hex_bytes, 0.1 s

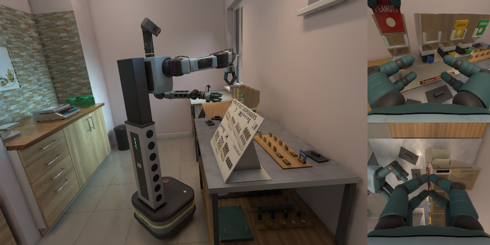R 350 197 1537, 4 100 0, 100 -4 1, 0, tips 19 -6 131, 19 8 131, -19 7 131, -19 -7 131. L 272 297 1483, 93 14 -33, -33 0 -94, 48, tips 19 32 115, 19 -32 115, -19 -32 115, -19 32 115. Base. Camera 494, -3 30 95, 100 9 0

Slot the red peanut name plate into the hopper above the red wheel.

800800800800800800FFF800800800800800800800800800800800800800800800800800800937800800800800800800800800800800800800800800800
